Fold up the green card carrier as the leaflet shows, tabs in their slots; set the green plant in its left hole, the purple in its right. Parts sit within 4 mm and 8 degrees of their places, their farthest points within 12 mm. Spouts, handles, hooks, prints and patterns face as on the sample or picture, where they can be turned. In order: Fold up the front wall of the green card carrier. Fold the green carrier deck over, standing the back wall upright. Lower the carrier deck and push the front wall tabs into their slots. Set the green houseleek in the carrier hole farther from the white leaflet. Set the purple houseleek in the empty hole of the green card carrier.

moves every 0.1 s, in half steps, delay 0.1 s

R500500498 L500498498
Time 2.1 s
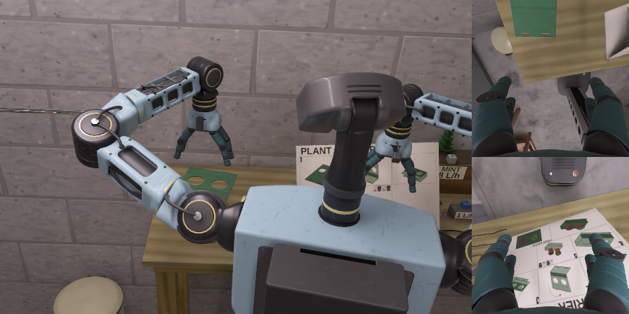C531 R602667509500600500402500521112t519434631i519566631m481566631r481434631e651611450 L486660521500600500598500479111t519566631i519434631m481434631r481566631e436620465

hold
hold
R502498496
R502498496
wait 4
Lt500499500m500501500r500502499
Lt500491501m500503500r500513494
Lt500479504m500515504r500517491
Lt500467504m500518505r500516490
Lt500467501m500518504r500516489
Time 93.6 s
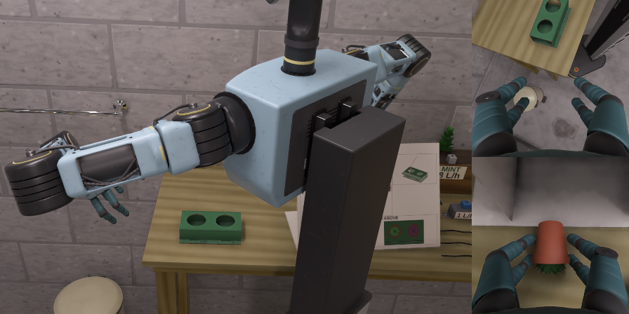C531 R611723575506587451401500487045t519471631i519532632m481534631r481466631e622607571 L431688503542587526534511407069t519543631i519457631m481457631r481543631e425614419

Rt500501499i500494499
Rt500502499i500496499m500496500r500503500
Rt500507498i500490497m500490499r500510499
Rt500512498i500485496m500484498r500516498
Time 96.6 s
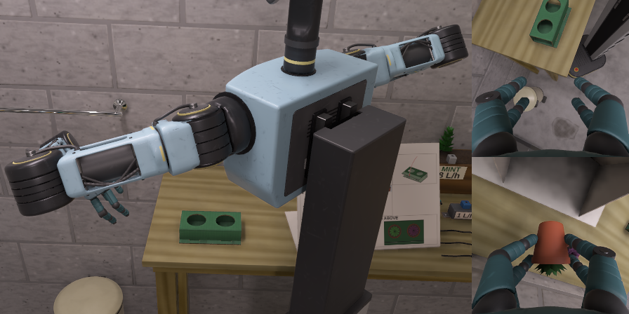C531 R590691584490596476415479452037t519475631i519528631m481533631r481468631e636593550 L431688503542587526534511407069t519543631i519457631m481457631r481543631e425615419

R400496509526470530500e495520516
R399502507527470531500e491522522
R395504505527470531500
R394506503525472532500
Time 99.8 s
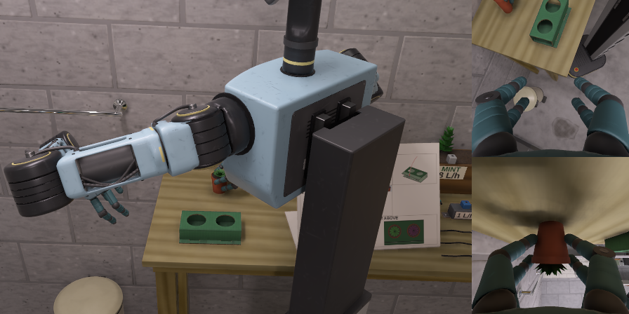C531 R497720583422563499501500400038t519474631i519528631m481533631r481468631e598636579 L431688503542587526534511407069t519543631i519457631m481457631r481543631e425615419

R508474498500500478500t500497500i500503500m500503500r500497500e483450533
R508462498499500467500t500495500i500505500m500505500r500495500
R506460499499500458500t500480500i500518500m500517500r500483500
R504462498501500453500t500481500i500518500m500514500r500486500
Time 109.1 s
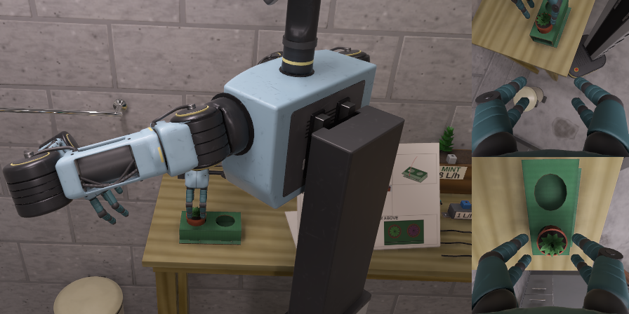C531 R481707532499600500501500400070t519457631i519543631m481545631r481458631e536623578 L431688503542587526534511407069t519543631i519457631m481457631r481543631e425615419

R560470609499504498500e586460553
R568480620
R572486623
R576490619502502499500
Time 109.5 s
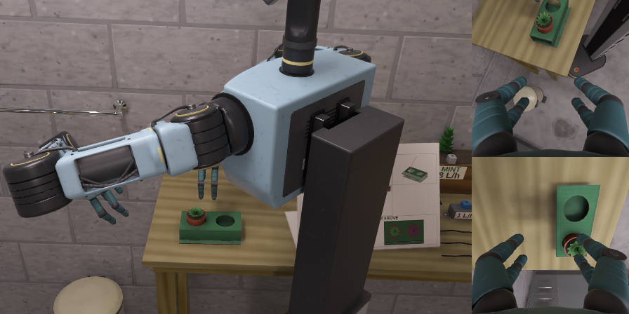C531 R490701548499600500500500400078t519453631i519547631m481547631r481454631e549616587 L431689503542587526534511407069t519543631i519457631m481457631r481543631e425615419

R582494613502504499500
R593496604
R605498596502504499500e621478505
R616500581502504499500e623478496
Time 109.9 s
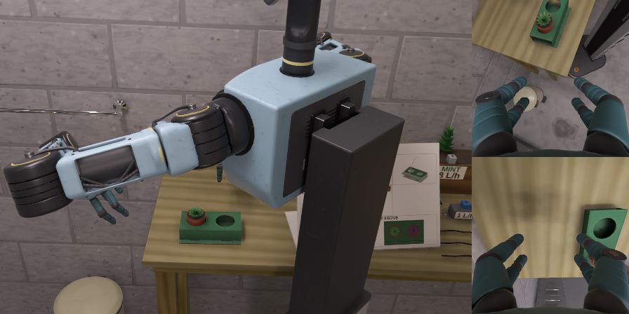C531 R503699568499600500498500400078t519453631i519547631m481547631r481454631e569612592 L431688503542587526534511407069t519543631i519457631m481457631r481543631e425615418

R624502571e626480485
R628502555499504498500e625484474
R631502545499504498500
R627504531
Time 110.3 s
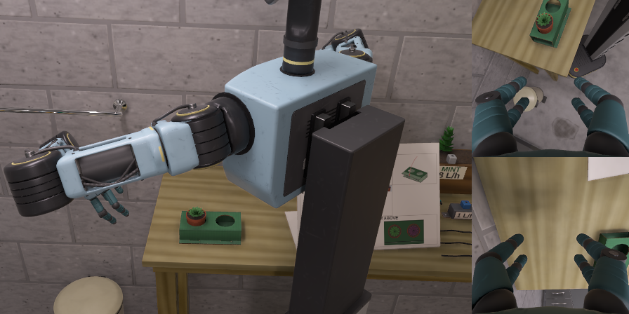C531 R523699581499600500496500400078t519453631i519547631m481547631r481454631e591609590 L431688503542587526534511407069t519543631i519457631m481457631r481543631e425615419

R622506522502504499500
R618508513
R617510507
R615512499499502498500
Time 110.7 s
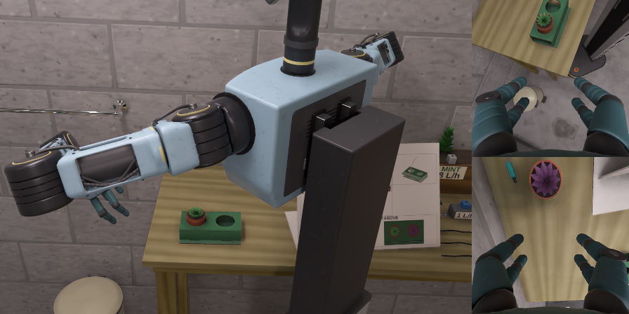C531 R544700586499600500494500400078t519453631i519547631m481547631r481454631e611608581 L431688503542587526534511407069t519543631i519457631m481457631r481543631e425615419

R609514495
R588512493
R562508494
R535504494
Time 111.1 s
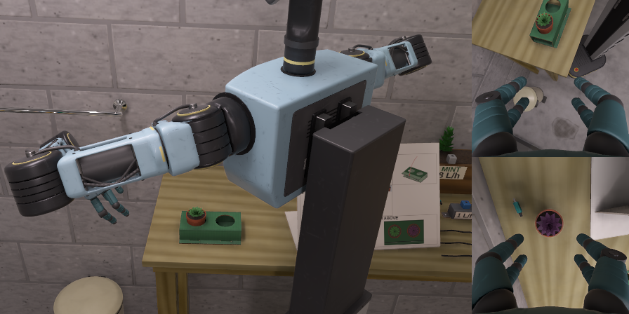C531 R562702586499600500493500400078t519453631i519547631m481547631r481454631e624606569 L431688503542587526534511407069t519543631i519457631m481457631r481543631e425615419

hold
hold
hold
hold
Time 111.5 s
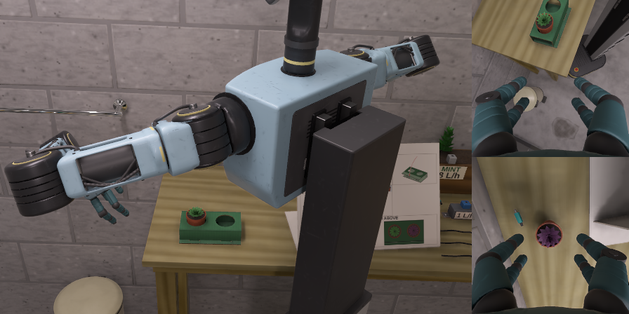C531 R566703585500600500493500400078t519453631i519547631m481547631r481454631e627605566 L431688503542587526534511407069t519543631i519457631m481457631r481543631e425615419

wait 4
R499498498
hold
hold
R504508500t499505500i500495500m500496500r500505500
R510518502
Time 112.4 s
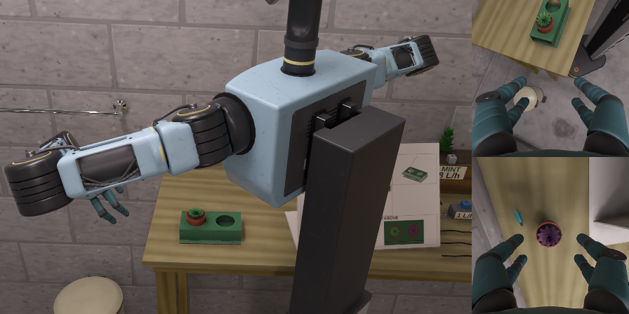C531 R566703585500600500493500400078t519453631i519547631m481547631r481454631e627605566 L431688503542587526534511407069t519543631i519457631m481457631r481543631e425615419

R510536502t500505500m500496500
R507550501t500505500i500495500m500496500r500505500
R502554499t500505500i500495500m500496500r500505500
R502548499t500505500i500495500m500495500r500505500
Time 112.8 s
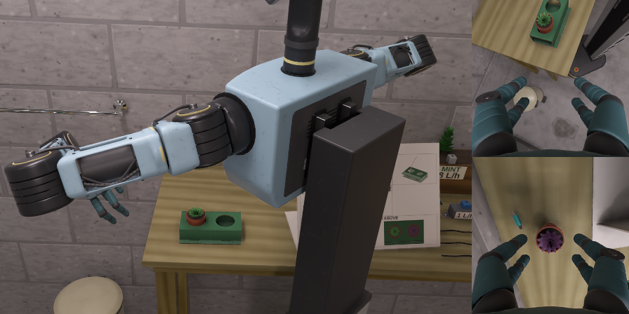C531 R567707585500600500493500400068t519458631i519542631m481543631r481458631e625605569 L431688503542587526534511407069t519543631i519457631m481457631r481543631e425615419

R502538499t500505500i500495500m500495500r500505500
R501528497t500505500i500495500m500495500r500505500
R501518497t500505500i500495500m500495500r500505500
Rt500505500i500495500m500495500r500505500
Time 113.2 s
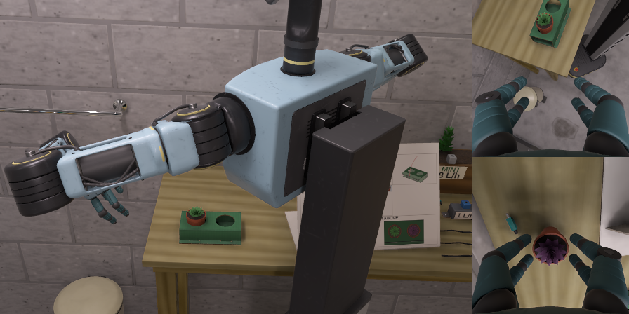C531 R567715586500600499493499400055t519465631i519536631m481538631r481464631e621607573 L431688503542587526534511407069t519543631i519457631m481457631r481543631e425615419

Rt500505500i500495500m500495500r500505500
Rt500505500i500495500m500495500r500505500
Rt500505500i500495500m500495500r500505500
Rt500501500i500499500m500499500r500501500
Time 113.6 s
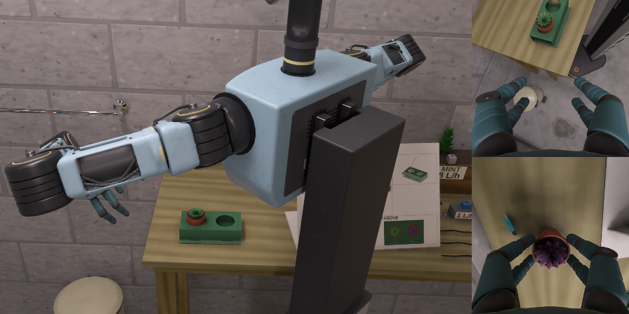C531 R567717586500600500493500400044t519471631i519531631m481532631r481470631e620607574 L431688503542587526534511407069t519543631i519457631m481457631r481543631e425615419

Rt500504499i500494499m500494499r500506499
Rt500507498i500488497m500489497r500511497
Rt500509498i500485497m500485497r500514497
hold
Rt500508498i500486497r500513497
Rm500487497
R501492497
R501482497
R495468498
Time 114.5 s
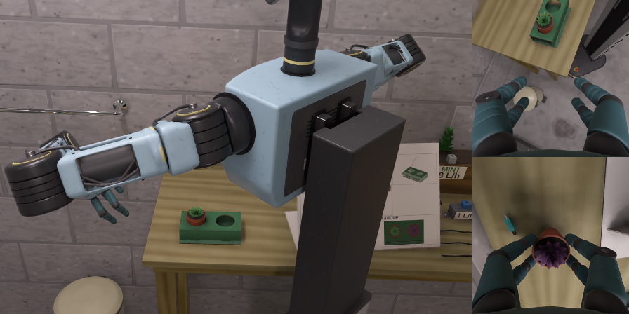C531 R567716586500600500493500400040t519473631i519529631m481530631r481471631e620607573 L431688503542587526534511407069t519543631i519457631m481457631r481543631e425615419

R488458499
R465452497
R438452497500498500500
R406456495
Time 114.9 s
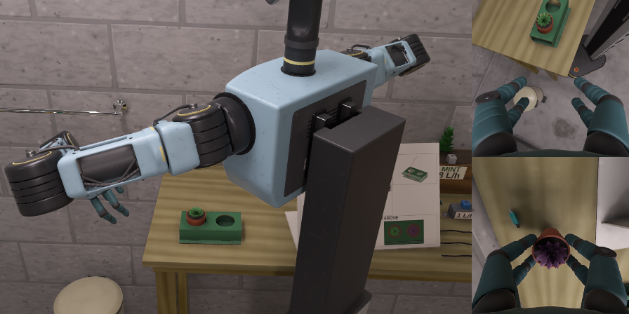C531 R564710586500600500493500400040t519473631i519529631m481530631r481471631e622606571 L431688503542587526534511407069t519543631i519457631m481457631r481543631e425615419

R386462489500496500500
R374468484
R370474477
R371478470501498502500
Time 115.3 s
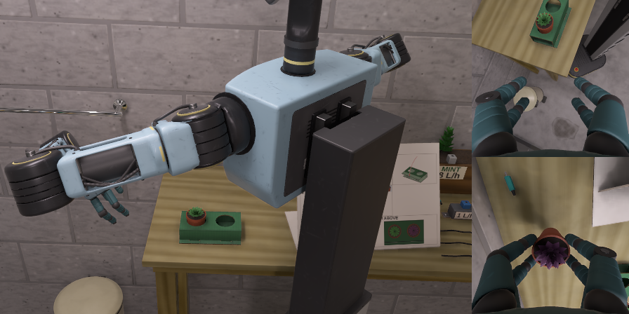C531 R545703584500600500495500400040t519473631i519529631m481530631r481471631e612608580 L431688503542587526534511407069t519543631i519457631m481457631r481543631e425615419

R374482462501496502500
R379484453
R383486439500496500500e378514533
R399490422e386514522
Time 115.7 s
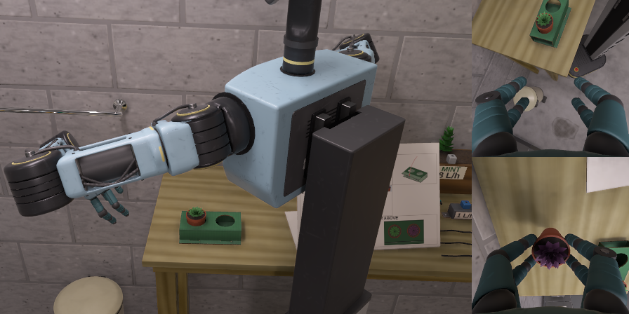C531 R524701578500600500496500400040t519473631i519529631m481530631r481471631e594612589 L431688503542587526534511407069t519543631i519457631m481457631r481543631e425615419

R422494405501496502500e397514513
R443498392499496503500
R459502384499496503500
R467504383498496501500
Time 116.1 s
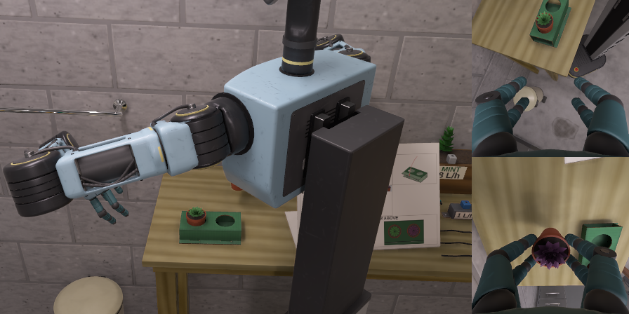C531 R510700562500600500498500400040t519473631i519529631m481530631r481471631e576614592 L431689503542587526534511407069t519543631i519457631m481457631r481543631e425615419

R469506382
R472508384498496501500
R474510388
R480510405e427528474
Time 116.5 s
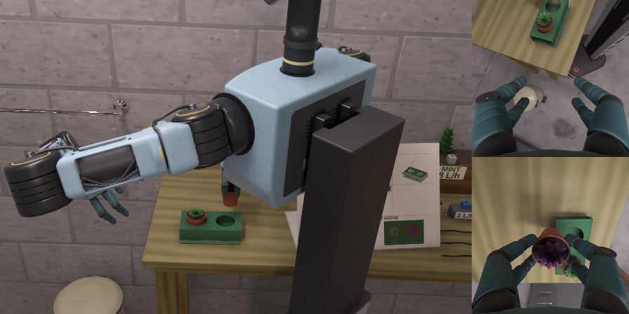C531 R504701543500600500500500400040t519473631i519529631m481530631r481471631e561620589 L431688503542587526534511407069t519543631i519457631m481457631r481543631e425615419

R487508428
R492504457
R498502479
hold
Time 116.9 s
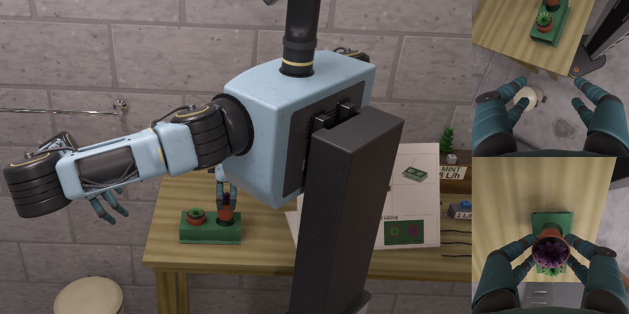C531 R501703531500600500501500400040t519473631i519529631m481530631r481471631e551624585 L431689503542587526534511407069t519543631i519457631m481457631r481543631e425615419

hold
hold
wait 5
R505498502
hold
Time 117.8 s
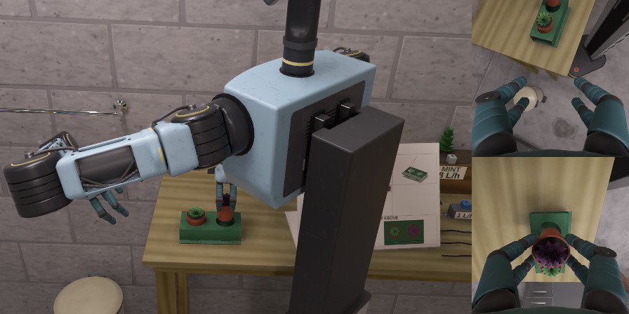C531 R501703531500600500501500400040t519473631i519529631m481530631r481471631e550624585 L431688503542587526534511407069t519543631i519457631m481457631r481543631e425615419

hold
hold
hold
R504508500
R504518500
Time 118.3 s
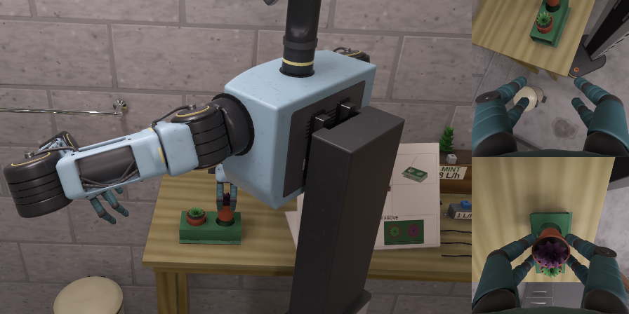C531 R502703531500600500501500400040t519473631i519529631m481530631r481471631e550624585 L431688503542587526534511407069t519543631i519457631m481457631r481543631e425615419

R504532500
R504538500
R503542501
R504542498
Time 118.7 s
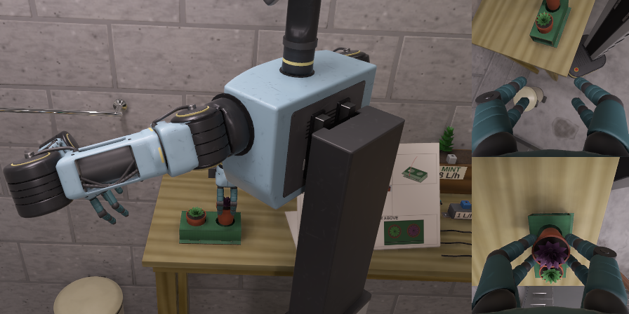C531 R502707531500600500501500400040t519473631i519529631m481530631r481471631e550626584 L431688503542587526534511407069t519543631i519457631m481457631r481543631e425615419

R502536499
R504526500
R503518501
R503514501
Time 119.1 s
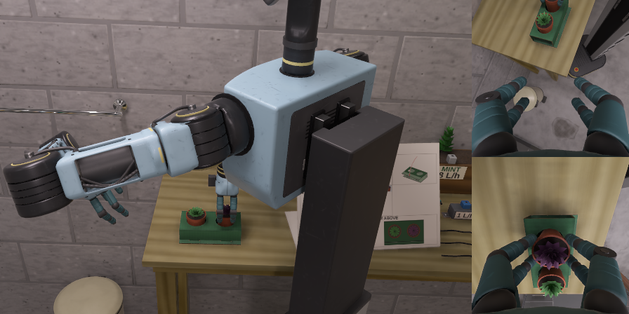C531 R502714531500600500501500400040t519473631i519529631m481530631r481471631e550630583 L431688503542587526534511407069t519543631i519457631m481457631r481543631e425615419

R502510499
hold
hold
hold
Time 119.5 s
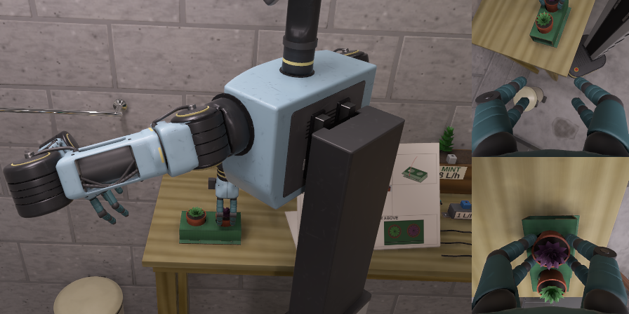C531 R502716531500600500501500400040t519473631i519529631m481530631r481471631e550631582 L431688503542587526534511407069t519543631i519457631m481457631r481543631e425615419

R504496500t500506499i501490498m501490498r501510498
R503492501t500502500i500497500m500497500r500503500
R503484501t500499500i500501500m500501500r500499500
R503472501t500497500i500503500m500503500r500497500
R502452499t500495500i500505500m500505500r500495500e498472510
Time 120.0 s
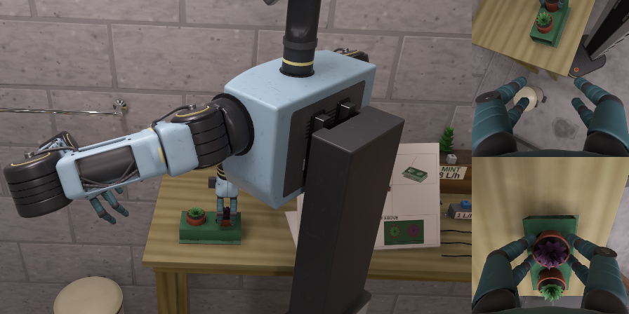C531 R502715531500600500501500400044t519471631i519531631m481532631r481470631e550630583 L431688503542587526534511407069t519543631i519457631m481457631r481543631e425615419

R503432501t500485500i500514500m500514500r500486500
R503414505t500487500i500511500m500510500r500488500
R503408512t500492500r500492500
R503418516m500501500
